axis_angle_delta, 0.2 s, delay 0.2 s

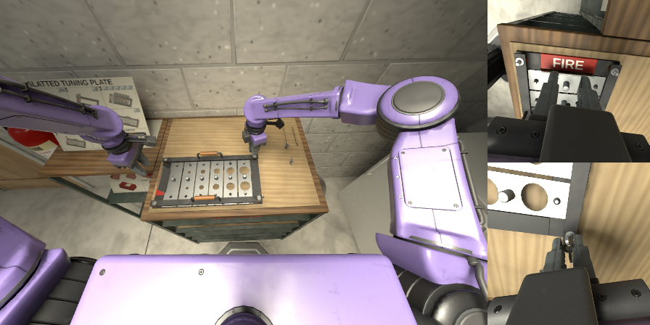R 520 -43 86, -1 0 -100, 93 36 0, 15. L 409 353 130, -1 0 -100, 100 -4 -1, 28. Base. Head 0 58. Camera 120 0 628, 53 0 -85, 0 -100 0

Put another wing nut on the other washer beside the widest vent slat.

right position: 0.2 -0.4 -0.5; rotation: -0.66 -0.75 -0.06 0.7; gripper: 0.8
left position: 0.0 0.0 0.0
base: 0.0 0.0 0.0
